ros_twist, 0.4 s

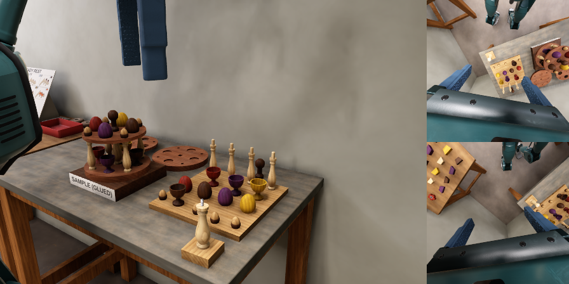R 298 -291 456, 0 0 -100, 0 100 0, 110. L 353 -5 524, 0 0 -100, 0 100 0, 110. Base. Camera 228 -657 492, 36 87 -33, 93 -38 -1

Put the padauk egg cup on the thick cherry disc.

right_twist: {linear: {x: 0.000, y: 0.000, z: 0.000}, angular: {x: 0.00, y: 0.00, z: 0.00}}
right_gripper: {position: 0.110}
left_twist: {linear: {x: 0.000, y: 0.000, z: 0.000}, angular: {x: 0.00, y: 0.00, z: 0.00}}
left_gripper: {position: 0.110}
cmd_vel: {linear: {x: 0.150, y: 0.012}, angular: {z: -0.440}}
